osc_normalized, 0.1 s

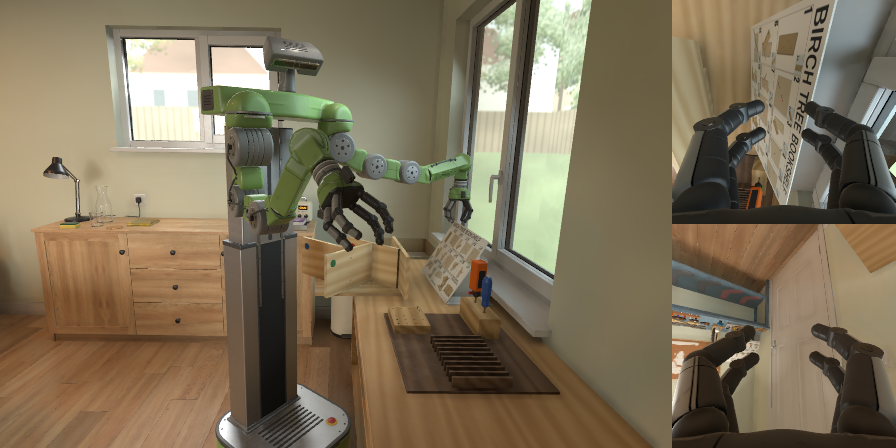R 628 -345 1193, 75 -15 -64, 20 98 0, 62, tips 19 -39 146, 18 39 147, -18 39 147, -18 -39 147. L 337 772 1028, 0 -1 -100, 68 73 -1, 44, tips 18 30 147, 18 -30 147, -18 -30 147, -18 30 146. Base. Camera 1038 -925 1362, -63 75 -20, 76 65 1

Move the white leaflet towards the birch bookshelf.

[0.000, 0.000, 0.000, 0.000, 0.000, 0.000, 0.01, 0.000, 0.000, 0.000, 0.000, 0.000, 0.000, 0.000, 0.000, 0.000, 0.000, 0.000, 0.000, 0.000, 0.000, 0.000, 0.000, 0.000, 0.000, 0.30, 0.000, 0.000, 0.000, 0.000, 0.000, 0.000, 0.000, 0.000, 0.000, 0.000, 0.000, 0.000, 0.008, 0.008, -0.031]
